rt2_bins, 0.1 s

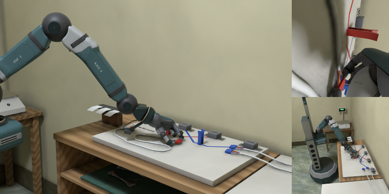R 419 -575 24, -14 -77 -62, 99 -17 0, 14, tips 17 26 106, 17 65 108, 6 44 69. Base. Camera -754 -1106 505, 84 48 -24, 50 -86 2

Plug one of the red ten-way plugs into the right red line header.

0 128 128 131 128 128 128 229 128 129 127 129 126 128 128 128 128 128 128 128
